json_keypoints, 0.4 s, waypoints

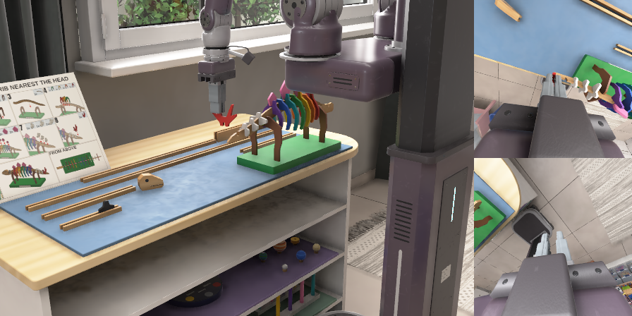R 144 -440 1008, 0 0 -100, -47 -88 0, 16. L 352 185 936, 0 1 -100, 15 -99 -1, 5. Base. Camera -695 1192 1280, 66 -68 -31, -72 -69 -2
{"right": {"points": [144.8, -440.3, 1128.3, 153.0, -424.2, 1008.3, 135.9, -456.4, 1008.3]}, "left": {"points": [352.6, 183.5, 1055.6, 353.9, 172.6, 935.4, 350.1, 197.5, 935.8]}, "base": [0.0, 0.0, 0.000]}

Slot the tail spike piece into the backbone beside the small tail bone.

{"right": {"points": [144.8, -440.3, 1128.3, 153.0, -424.0, 1008.3, 135.9, -456.3, 1008.3]}, "left": {"points": [350.0, 136.3, 1038.8, 349.2, 126.7, 918.7, 349.2, 146.7, 918.8]}, "base": [0.0, 0.2, 0.000]}
